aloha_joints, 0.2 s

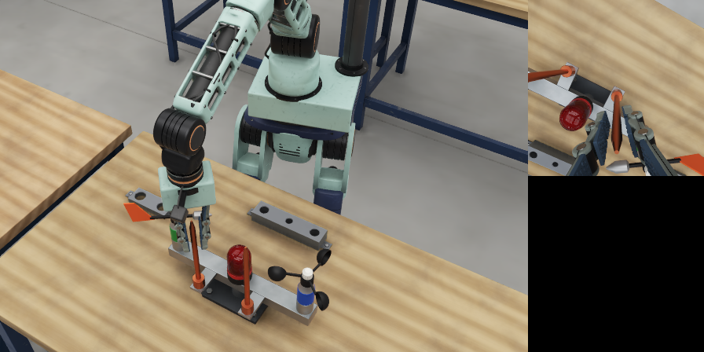R joints -1 38 -13 78 9 66 -39, 602 -71 222, 0 1 -100, 44 -90 -1, 23. Torso joints 428. Base. Camera 1316 259 1173, -68 -18 -71, -25 97 0
[-0.022, 0.661, -0.232, 1.358, 0.163, 1.144, -0.687, 0.16, 0.428, 0.000, 0.000, 0.000]

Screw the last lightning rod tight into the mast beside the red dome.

[0.043, 0.650, -0.123, 1.362, 0.079, 1.134, -1.111, 0.16, 0.428, 0.000, 0.000, 0.000]
